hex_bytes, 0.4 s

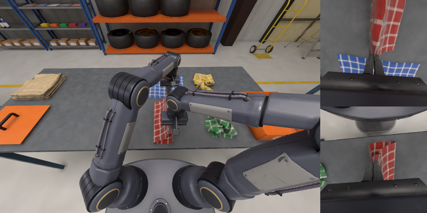R 57 494 245, -3 100 0, -100 -3 -2, 2. L 52 494 498, -2 100 0, -100 -2 -2, 2. Base. Head 0 52. Camera 1459, 0 79 61, 100 0 0

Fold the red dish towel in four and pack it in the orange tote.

8066479807BF804804FD080364F97E7C68027FFFFF800800800800800
